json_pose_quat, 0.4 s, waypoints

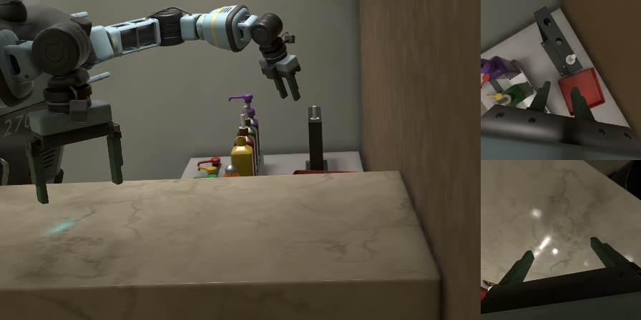R 551 -420 358, 0 1 -100, -50 -86 0, 110. L 477 641 263, 14 33 -93, 91 -42 -1, 41. Base. Camera 1243 -1279 705, -42 86 -29, 91 42 -7
{"right": {"position": [0.551, -0.420, 0.358], "rotation": [0.002, -0.965, 0.261, 0.002], "gripper": 0.110}, "left": {"position": [0.477, 0.641, 0.263], "rotation": [0.102, -0.827, -0.531, -0.153], "gripper": 0.041}, "base": [0.000, 0.000, 0.000]}

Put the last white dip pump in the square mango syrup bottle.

{"right": {"position": [0.551, -0.420, 0.359]}, "left": {"position": [0.523, 0.696, 0.232], "rotation": [0.083, -0.833, -0.532, -0.127]}}
